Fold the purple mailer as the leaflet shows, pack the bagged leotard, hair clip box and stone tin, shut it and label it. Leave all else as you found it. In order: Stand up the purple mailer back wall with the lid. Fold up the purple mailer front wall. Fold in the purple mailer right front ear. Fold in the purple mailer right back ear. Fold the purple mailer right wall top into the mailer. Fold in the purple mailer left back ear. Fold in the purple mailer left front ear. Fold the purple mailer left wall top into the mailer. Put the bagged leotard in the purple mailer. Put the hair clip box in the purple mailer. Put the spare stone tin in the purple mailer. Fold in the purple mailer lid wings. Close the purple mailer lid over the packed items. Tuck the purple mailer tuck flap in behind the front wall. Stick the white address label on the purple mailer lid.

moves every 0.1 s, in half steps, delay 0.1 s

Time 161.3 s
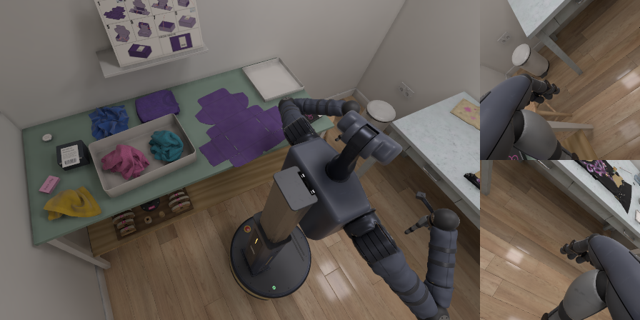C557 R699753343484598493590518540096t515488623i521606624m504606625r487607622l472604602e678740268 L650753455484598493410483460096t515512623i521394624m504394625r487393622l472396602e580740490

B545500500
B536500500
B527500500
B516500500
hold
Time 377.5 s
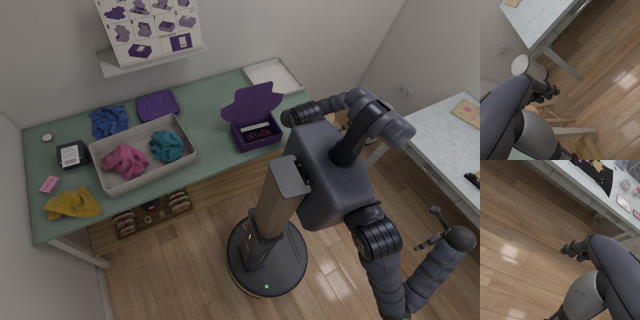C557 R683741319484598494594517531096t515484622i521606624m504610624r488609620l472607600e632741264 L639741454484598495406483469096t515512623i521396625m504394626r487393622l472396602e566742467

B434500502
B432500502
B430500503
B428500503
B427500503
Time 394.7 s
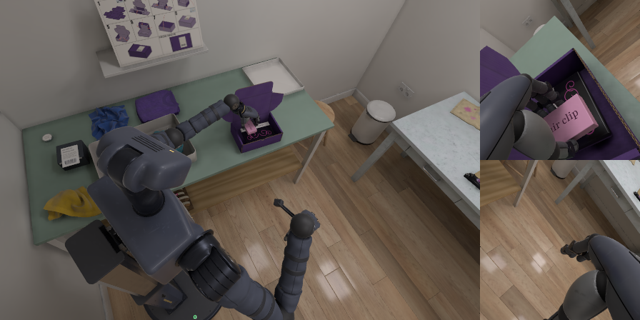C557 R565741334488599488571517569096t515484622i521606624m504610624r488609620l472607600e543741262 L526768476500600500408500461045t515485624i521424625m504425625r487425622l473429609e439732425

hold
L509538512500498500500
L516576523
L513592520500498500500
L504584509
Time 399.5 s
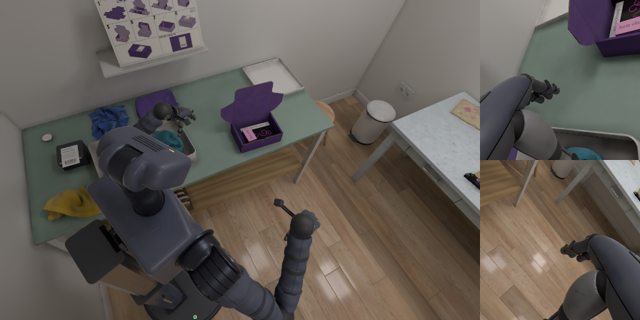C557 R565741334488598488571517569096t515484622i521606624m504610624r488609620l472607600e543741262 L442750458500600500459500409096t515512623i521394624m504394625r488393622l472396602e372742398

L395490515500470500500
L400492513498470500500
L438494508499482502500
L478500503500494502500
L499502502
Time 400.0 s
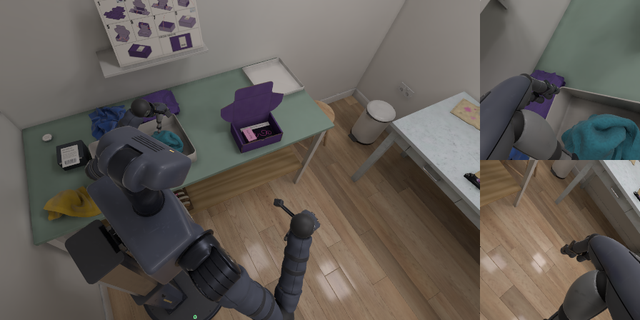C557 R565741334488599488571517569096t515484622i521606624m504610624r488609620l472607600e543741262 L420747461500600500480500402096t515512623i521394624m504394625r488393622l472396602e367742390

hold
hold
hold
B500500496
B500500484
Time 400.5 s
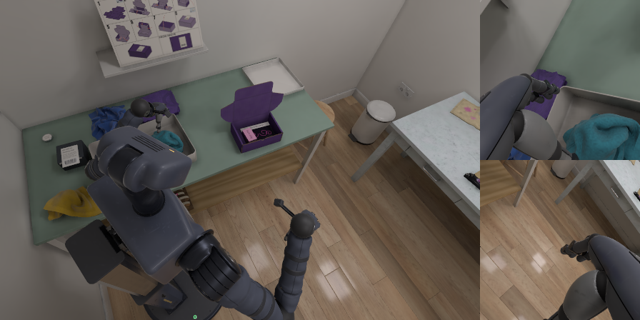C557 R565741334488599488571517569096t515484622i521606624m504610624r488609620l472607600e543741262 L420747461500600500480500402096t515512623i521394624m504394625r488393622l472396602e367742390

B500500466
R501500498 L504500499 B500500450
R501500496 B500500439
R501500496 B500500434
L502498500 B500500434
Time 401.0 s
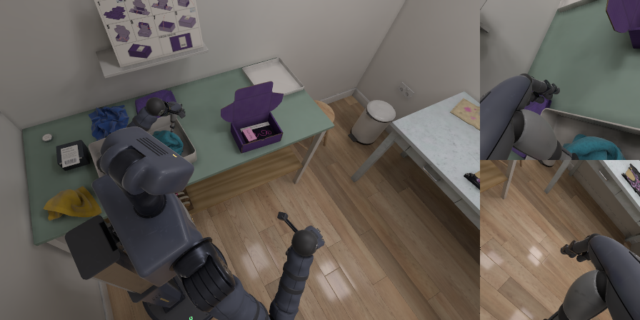C557 R567741313486598490581517556096t515484622i521606624m504610624r488609620l472607600e532741244 L445747463500600500464500407096t515512623i521394624m504394625r488393622l472396602e383742403

B500500440
L498500500 B500500450
B500500464
B500500481
R499500502 L498500500 B495500496
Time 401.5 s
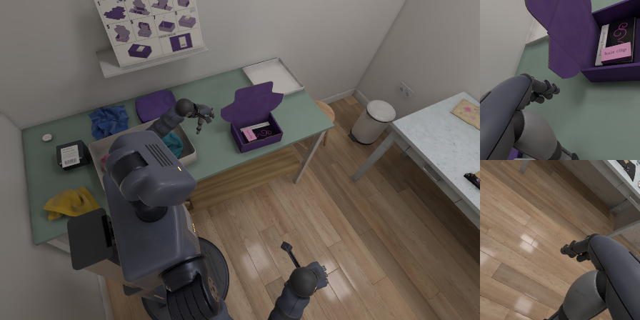C557 R565741289484599493590517540096t515484622i521606624m504610624r488609620l472607600e519741230 L473747459500600500447500415096t515512623i521394624m504394625r488393622l472396602e398742411

R499500504 L496500501 B483500502
B467500502
B454500501
B448500501
B449500500
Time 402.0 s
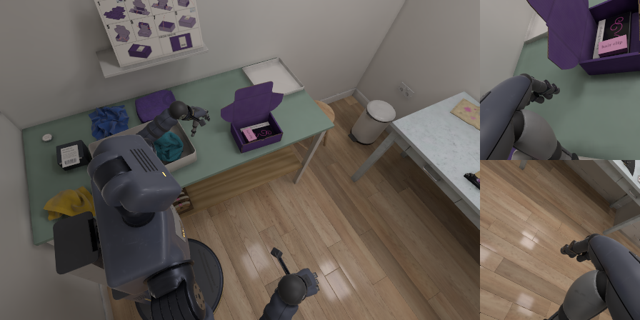C557 R551741284484598493590517540096t515485622i521606624m504610624r488609620l472607600e503741223 L458747453500600500447500415096t515512623i521394624m504394625r488393622l472396602e381742403

B456500500
L507504504 B468500500
B485500500
B497500506
B501500519
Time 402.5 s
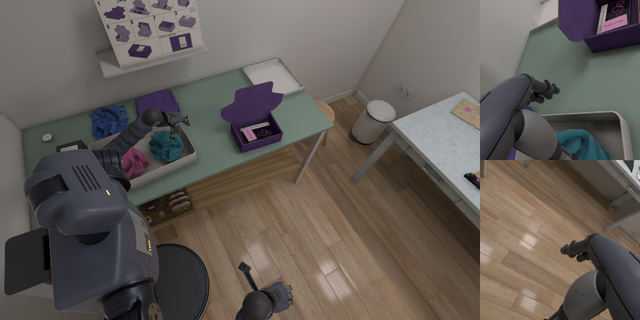C557 R534741276485599493590517540096t515485622i521606624m504610624r488609620l472607600e490741218 L441747446500600500448501415096t515512623i521394624m504394625r488393622l472396602e367742397

R507502504 L505502503 B501500536
L494500501 B500500550
R492496502 B500500561
L494500499500498500500 B500500568
R500502502 B500500570
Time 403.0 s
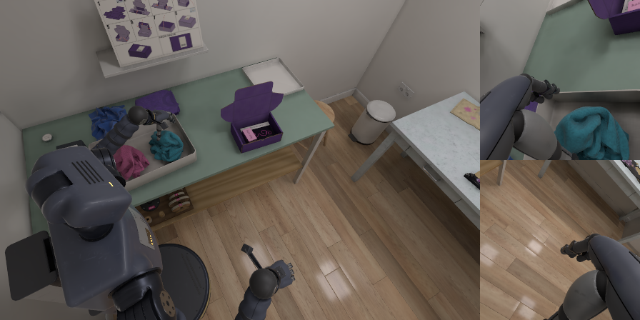C557 R537741298486599490582517555096t515485622i521606624m504610624r488609620l472607600e505741235 L417747450500600500463500407096t515512623i521394624m504394625r488393622l472396602e350742387

B500500569
B500500564
B500500556
R500498498 B500500544
L502500500 B500500530
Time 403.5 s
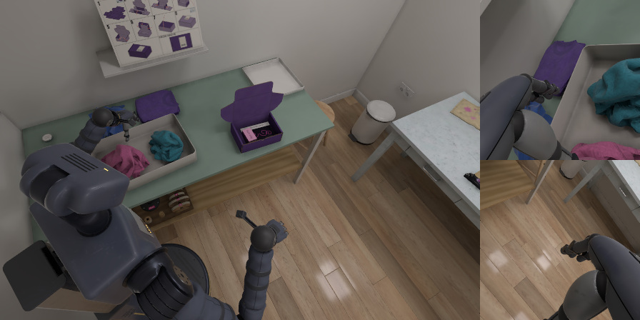C557 R533741330489599487566517574096t515485622i521606624m504610624r488609620l472607600e517741257 L379747446500600500488500401096t515512623i521394624m504394625r488393622l472396602e332742371

B500500514
R503500495 L506498501500502500500
R501500496
L500500500500500500500
hold
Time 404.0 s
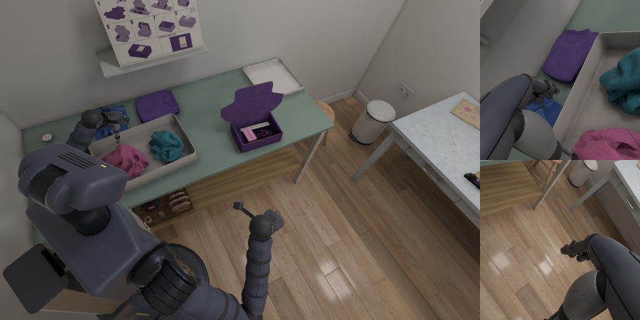C557 R533741332489599487564517575096t515485622i521606624m504610624r488609620l472607600e518741259 L376747445500600500489500401096t515512623i521394624m504394625r488393622l472396602e330742369

hold
hold
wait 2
Lr500505501
Li501500500m501500500r499527498l500511505
Li502500500m502500500r501558478l504545503
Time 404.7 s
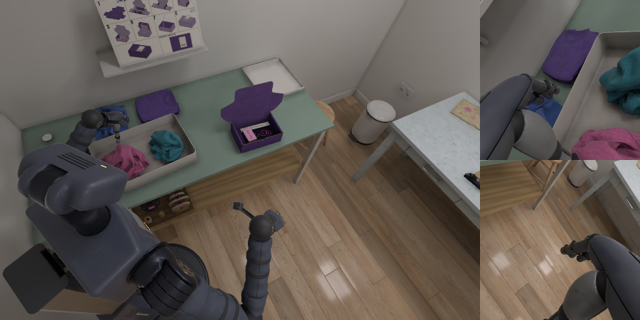C557 R533741332489599487564517575096t515485622i521606624m504610624r488609620l472607600e518741259 L376747446500600500490500401096t515512623i521394624m504394625r487404623l472399604e330742369

Li502500500r502557453l507563479
Lr502532450l506547455
Lr501508469l502517458
hold
Lr501499497l501500496
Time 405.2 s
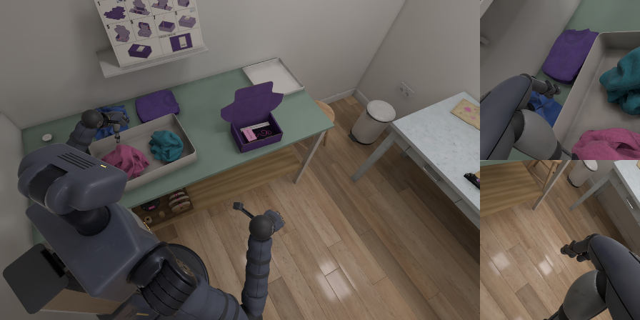C557 R533741332489599487564517575096t515485622i521606624m504610624r488609620l472607600e518741259 L376747446500600500490500401096t515512623i523396625m506394625r490460568l478461563e330742369

L484502500500496500500r500500498l501500498
L445506501500484500500r500500499
L410508501500472500500
L395510500500468500500
L395510500500470500500
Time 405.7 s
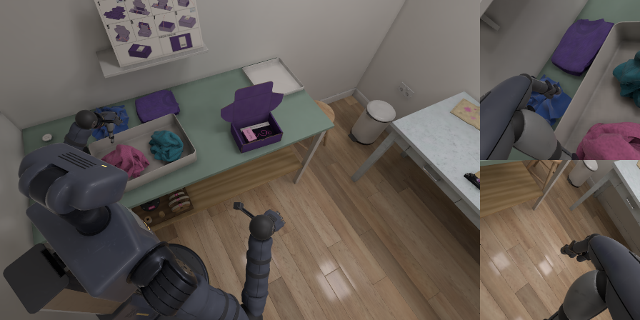C557 R533741332489599487564517575096t515485622i521606624m504610624r488609620l472607600e518741259 L363749446500600500504500400096t515512623i523396625m506394625r490460566l479461560e329743361

L395510500500470500500
L397510500500468502500
L397510500500468502500
L398512503500470500500t500499500i501499499m500501500
L399516509500472500500
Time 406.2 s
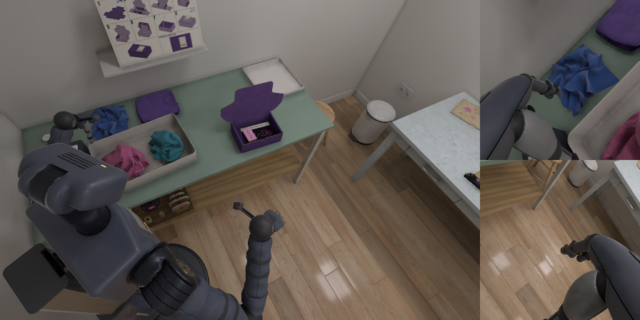C557 R533741332489599487564517575096t515485622i521606624m504610624r488609620l472607600e518741259 L334752446501600500533500405096t515512623i523396625m506394625r490460566l479461560e328743354

L401520517500474502500t500497501i500501500m500503500
L403524525500476502500t500498501i500499500e488490511
L405528531500476502500t500496501m500501500
L405528531500476502500t500492502i500498500m500502501r500500499l500500499
L406528530500476502500t500497500i500502499m500505500r500499500
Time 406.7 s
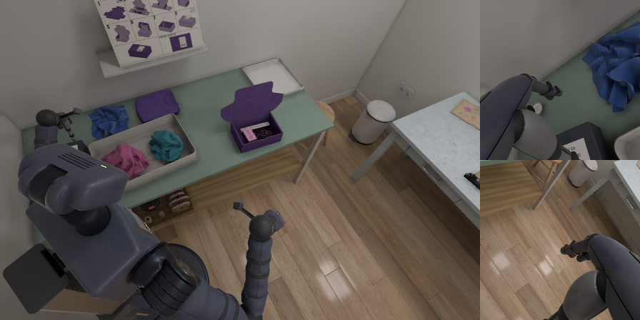C557 R533741332489599487564517575096t515485622i521606624m504610624r488609620l472607600e518741259 L308758451501600500554499416095t515507624i524399626m506396625r490460566l479461560e326741358

L406528530500476502500t500499500r500499500
L407528532500476502500t500498500i500499500m500501500
L405528533500478502500t500499500i500501500m500502500r500501500
L405528531500478502500m500501500
L406528530502476501500t500496501i500505500m500504500r500500499
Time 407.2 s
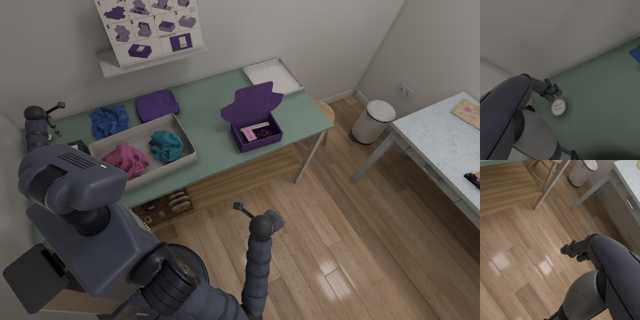C557 R533741332489599487564517575096t515485622i521606624m504610624r488609620l472607600e518741259 L282766460500600499571499429087t515503625i523402626m506401625r490460566l479461559e323736370

L407528532502476501500t500497500i500503500m500505500r500499500l500500501
L405528533500476502500i500504500m500505500
L421522529500480502500r500500501
L459512516t500502500i500499500m500501500
L489502505t500497500i500501500m500503500r500500499l500500499
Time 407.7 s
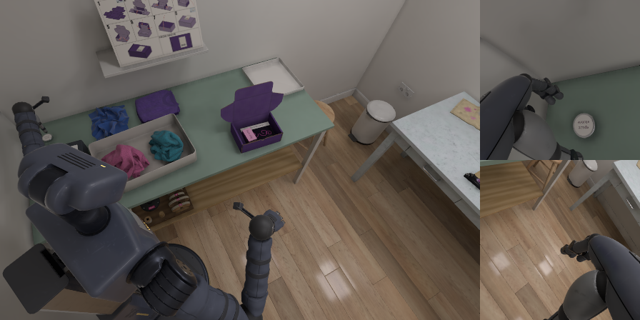C557 R533741333489599487564517575096t515485622i521606624m504610624r488609620l472607600e518741259 L259773467501600500583499445078t515500625i523407626m506407625r490459566l478461560e321725385

Lt500500499i500499500m501500500r500501500
Lt500497500i500502500m500502500r500500499
Lt500501500i500501500m500499500r500500501l501500500
Lt500499500
L500500502
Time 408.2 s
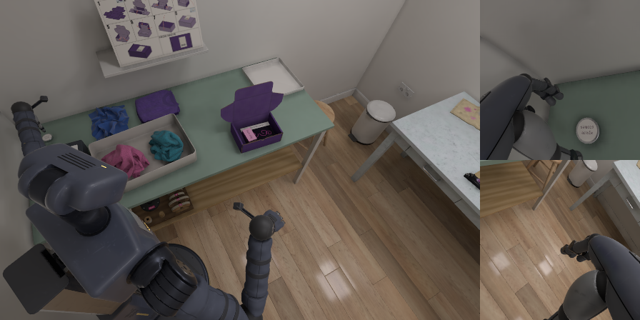C557 R533741332489599487564517575096t515485622i521606624m504610624r488609620l472607600e518741259 L258773467500600500583500445076t515499625i523408626m506408625r490460566l479461559e321725385

hold
hold
hold
hold
hold
R500504500 L500498500
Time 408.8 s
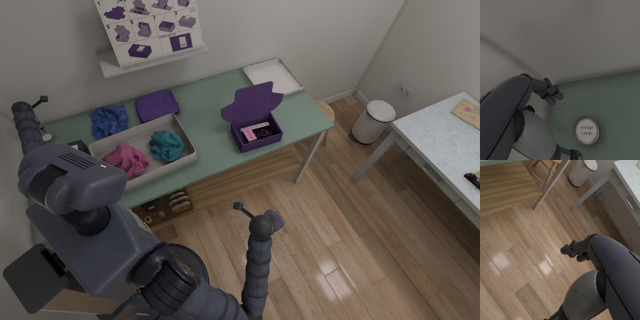C557 R533741332489599487564517575096t515485622i521606624m504610624r488609620l472607600e518741259 L258773467500600500583500445076t515498625i523408626m506408625r490460566l479461559e321725385

R500510500e500510500 Le493504497
R500518500e500518500 Le493512496
R500522500e500524502 Le493518497
R500526500e500528502 Le494520499
R500530500e502532500 L500498500e494524499
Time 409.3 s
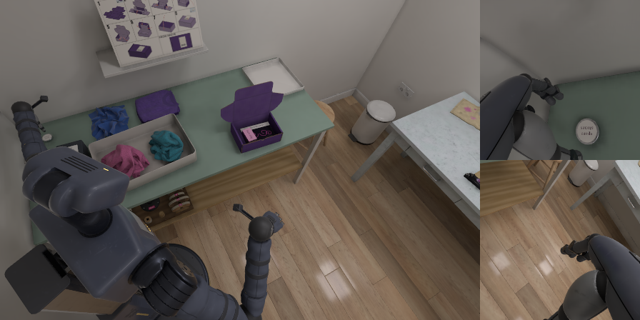C557 R533746333489599487564517575096t515485622i521606624m504610624r488609620l472607600e518746259 L258773467500600500584500445076t515498625i523408626m506408625r490460566l479461559e320729385

R500534500e502534500 Le494528499
R500536500e502538500 Le494530499
R500540498e500540500 Le492530502
R500542498e500542500 Le492528502
R502542500e500542500 Le492528502
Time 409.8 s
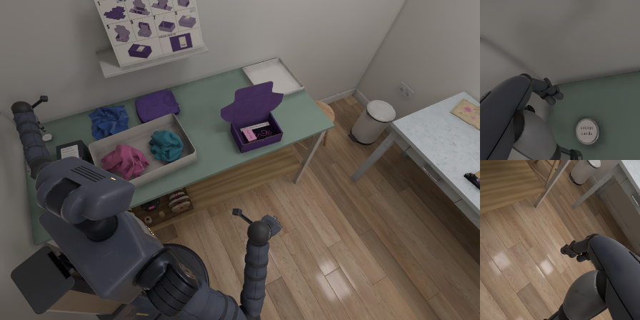C557 R533757332489598487564517575096t515485622i521606624m504610624r488609620l472607600e518756259 L258773467500600500583500445076t515498625i523408626m506408625r490460566l479461559e318737384

R502542500e500542500 Le493528504
R500540500e500542502 Le495528503
R500538500e500540502 Le495528505
R500536500e502538501 L500500500e495526505
R500532500e502534501 Le495522503
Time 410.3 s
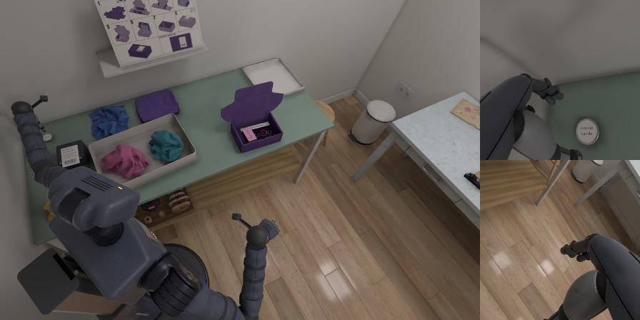C557 R533768332489599487564517575096t515485622i521606624m504610624r488609620l472607600e518767259 L258773467500600500583500445076t515498625i523408626m506408625r490460566l479461559e317745385

R500528500e500528502 Le495518503
R500522500e500522500 L500500500e497514505
R500518500e500518498 Le499510502
R500512500e500512498
Re500506500
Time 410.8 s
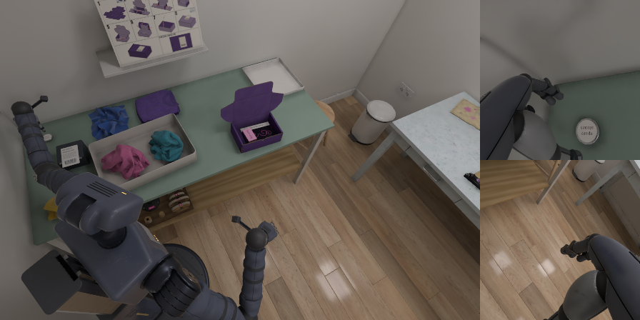C557 R533773333489599487564517575096t515485622i521606624m504610624r488609620l472607600e518773259 L258773467500600500583500445076t515498625i523408626m506408625r490460566l479461559e316748386

hold
R500502500
hold
hold
L496536499500498500500
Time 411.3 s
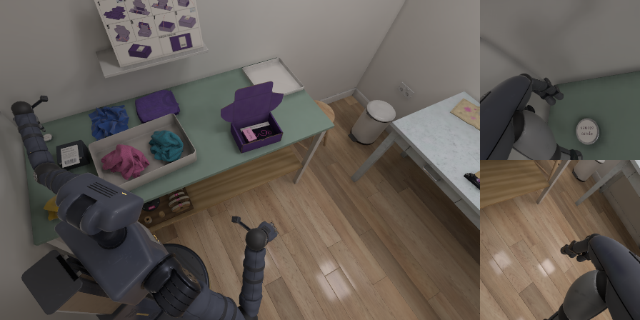C557 R533774333489599487564517575096t515485622i521606624m504610624r488609620l472607600e518773259 L258773467500600500583500445076t515498625i523408626m506408625r490460566l479461559e316748386

L492570500
L491582498
L494572499
L498558499
L500544500
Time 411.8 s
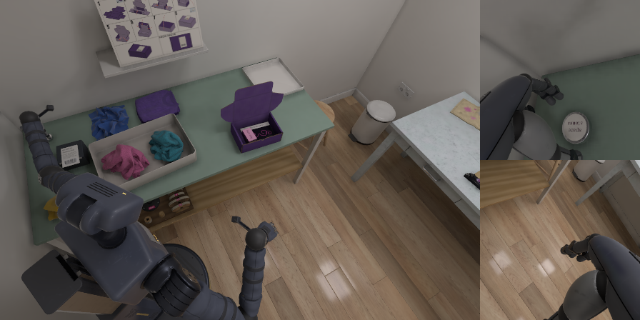C557 R533774333489599487564517575096t515485622i521606624m504610624r488609620l472607600e518773259 L256791467500600500584500446076t515498625i523408626m506408625r490460567l479461559e318753385

L500538500
L500534500
L500522498
hold
hold
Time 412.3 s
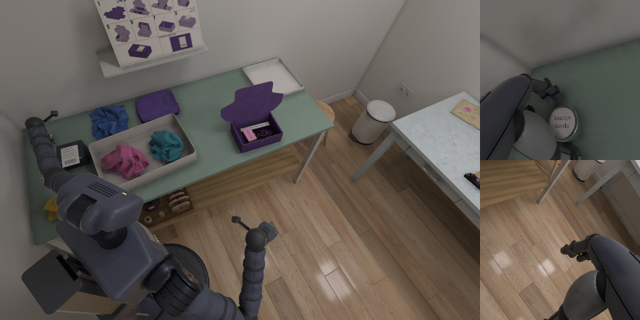C557 R533774333489599487564517575096t515485622i521606624m504610624r488609620l472607600e518773259 L256798467500600500584500446076t515498625i523408626m506408625r490460567l479461559e319755385

L500500500t500497500i500503500m500504500
Lt500496500i500504500m500505500
Lt500496500i500504500m500505500
Lt500496500i500504500m500505500
Lt500496500i500504500m500505500
Lt500496500i501504500m500505500
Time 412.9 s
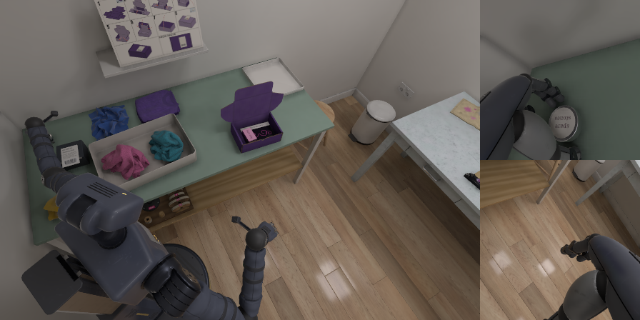C557 R533774333489599487564517575096t515485622i521606624m504610624r488609620l472607600e518773259 L256798467500600500584500446065t515493625i523413626m506414625r490460567l479461559e319755385

Lt500496500i501504500m500505500
Lt500496500i500504500m500505500
Lt500496500i500505500m500505500
Lt500496500i500505500m500505500
Lt500496500i500505500m500505500
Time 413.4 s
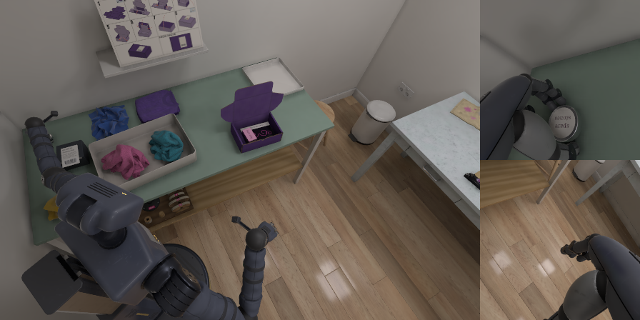C557 R533774333489599487564517575096t515485622i521606624m504610624r488609620l472607600e518773259 L256798467500600500584500446052t515487625i524420626m506422625r490460567l479461559e319755385

Lt500496500i500505500m500505500
Lt500496500i500505500m500505500
Lt499501500i500506500m500499500
Lt500497500i500502500m500501500r500500499
Lt500490499i499503499m500504499r500500498l500500499
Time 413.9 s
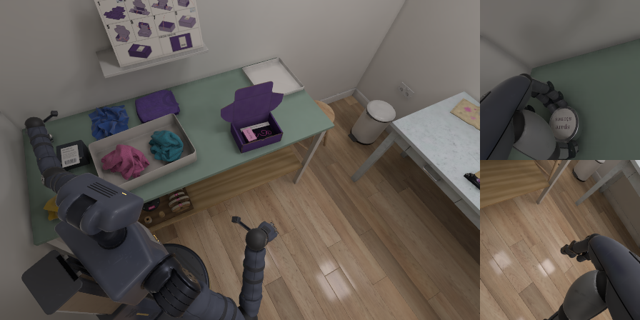C557 R533774333489599487564517575096t515485622i521606624m504610624r488609620l472607600e518773259 L256798467500600500584500446046t515487625i524426626m506425625r490460566l479461559e319755385

Lt501484498i499505499m500507498r500500497l500500497
Lt501484498i499506499r500500497
Lt501484497i499508498m500508498r500500497l501500497
Lr500500497
Li499508499r500500497l501499498
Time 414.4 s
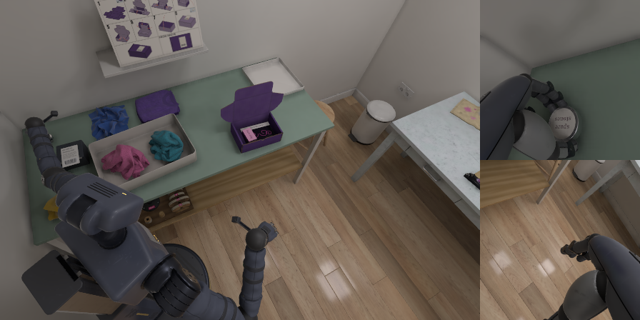C557 R533774333489599487564517575096t515485622i521606624m504610624r488609620l472607600e518773259 L256798467500600500584500446043t515484624i524426625m506426625r490460561l479461555e319755385

Lr500500497l500500498
hold
Lr500499497l500500498
hold
L500496500
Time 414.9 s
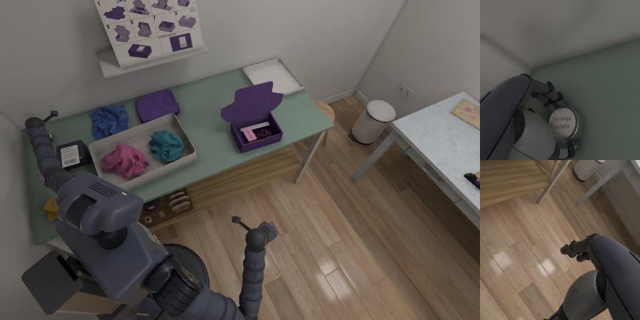C557 R533774333489599487564517575096t515485622i521606624m504610624r488609620l472607600e518773259 L256798467500600500584500446043t515484624i524426626m506426625r491459557l479460552e319755385

L500476500r499499499l500499499
L503450497
L517434486
L530428472r500499499l500499499
L541426464
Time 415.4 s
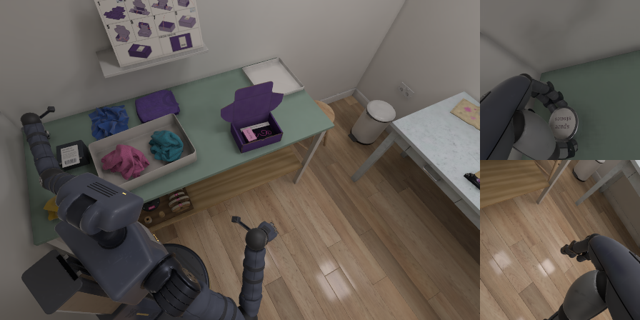C557 R533774333489599487564517575096t515485622i521606624m504610624r488609620l472607600e518773259 L261783463500600500584501446043t515484624i524426626m506426625r490458556l478459551e318756382

L541432464e491510469
L527458477
L510486491
hold
hold
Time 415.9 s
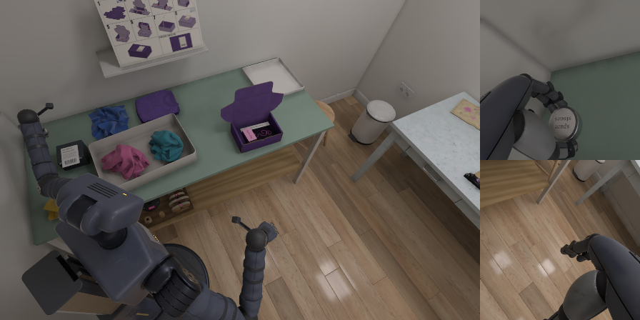C557 R533774333489599487564517575096t515485622i521606624m504610624r488609620l472607600e518773260 L266776459500600500584500446043t515484624i524426626m506426625r490458556l478458551e317758377

L500498500
R501492498e500492498 L500490500e500490500
R500480498e500478498 L500478500e500478500
R500466500e500466500 L500466500e500464500
R500454500e503458503 L500456500e499458502
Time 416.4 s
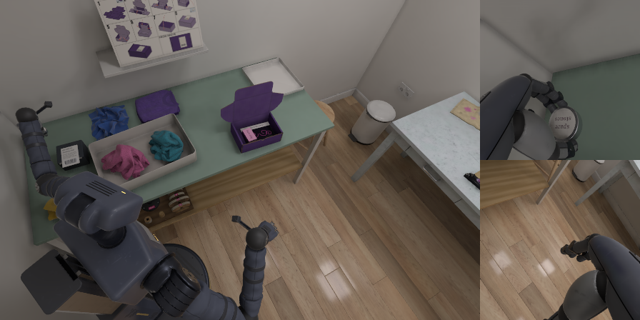C557 R533769332489599487564517575096t515485622i521606624m504610624r488609620l472607600e518769260 L266771459500600500584500446043t515484624i524426626m506426625r490458556l478458551e317753377

R500448500e506456507 L500448500e499454502
R500454500e503458503 L500452500e499456502
R500460500e500460500 L500458500e500458500
R500460500e500460498 L500462500e500460500
R500460500e500460500 L500462500e500460500
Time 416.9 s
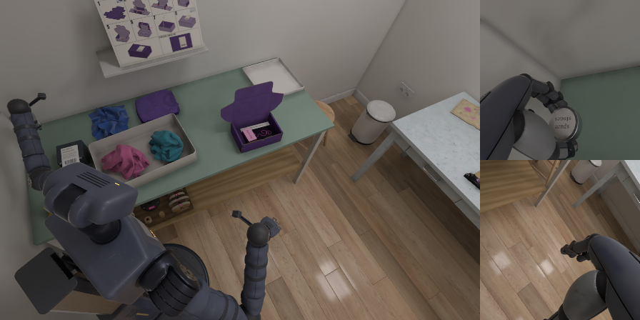C557 R533757332489599487564517575096t515485622i521606624m504610624r488609620l472607600e519757260 L266759459500600500584500446043t515484624i524426626m506426625r490458556l478458551e316741378

R502460500e500460500 L500462498e500460500
R502460500e500460500 L500460498e500460500
R500460500e500460500 L500458500e500460502
R500460500e500460498 L500458500e500460502
R500462500e498460499 L500460500e500460500
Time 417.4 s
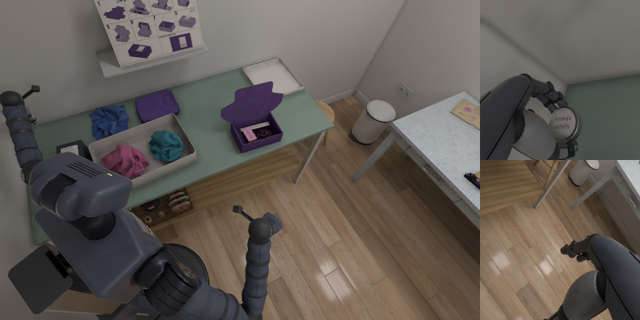C557 R533745333489599487564517575096t515485622i521606624m504610624r488609620l472607600e519746260 L266747459500600500584500446043t515484624i524426626m506426625r490458556l478458551e317730378

R500468500e495462495 L500468500t502484498r500499500e501462498
R500480500e492472492 L500480500e501472498
hold
hold
hold
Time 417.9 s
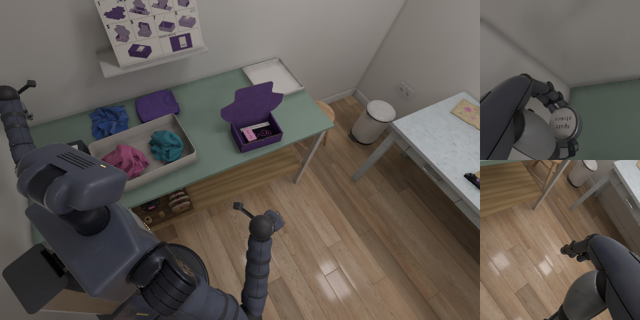C557 R533741332489599487564517575096t515485622i521606624m504610624r488609620l472607600e518741259 L265744459500600500584500446043t516484624i524426626m506426625r490457556l478458551e317725377

R500498500
hold
L518498496500504500500
L559500488500516500500
L594500482500526500500
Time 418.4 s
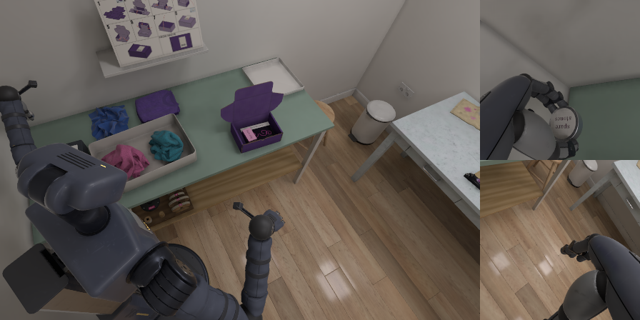C557 R533741333489599487564517575096t515485622i521606624m504610624r488609620l472607600e518741259 L271743458500600500581500441043t516484624i524426626m506426625r490457556l478458551e318727375

L608500479500530500500
L608498479500530500500
L608500479498530499500e512526464
L606500481498532499500
L606502481500532498500
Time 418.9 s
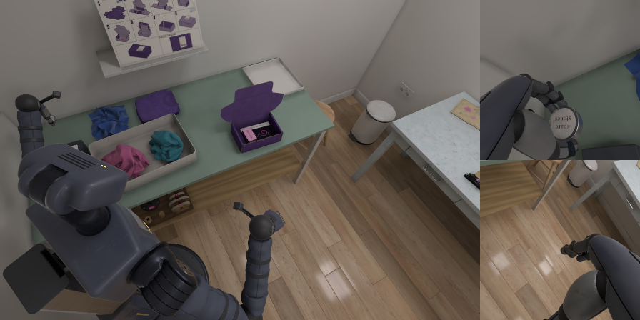C557 R533741332489599487564517575096t515485622i521606624m504610624r488609620l472607600e518741259 L300743453499600500562501421043t516484624i524426626m506426625r490457556l478458551e322736365

L608500479500530498500
L610500478500530498500
L608500481500532498500
L607498485500534498500t500484497e506506492
L608496489500536498500
